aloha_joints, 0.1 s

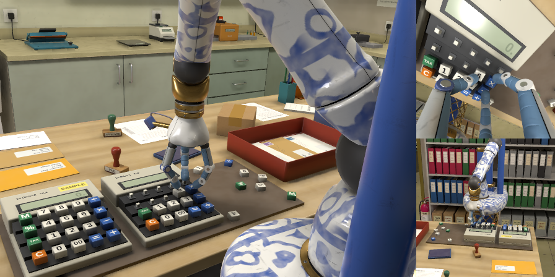R joints -47 36 -47 116 39 44 58, 463 68 82, 0 0 -100, 15 -99 0, 31, tips 0 -23 147, 20 12 146, -21 12 146. Torso joints 531. Base. Camera -241 437 487, 80 -48 -36, -49 -87 6
[-0.821, 0.637, -0.816, 2.030, 0.683, 0.765, 1.007, 0.22, 0.000, -0.023, 0.147, 0.020, 0.012, 0.146, -0.021, 0.012, 0.146, 0.531, 0.000, 0.000, 0.000]

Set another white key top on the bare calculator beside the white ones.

[-0.741, 0.625, -0.836, 2.039, 0.678, 0.773, 0.876, 0.21, 0.000, -0.023, 0.146, 0.020, 0.011, 0.147, -0.021, 0.012, 0.146, 0.532, 0.000, 0.000, 0.000]
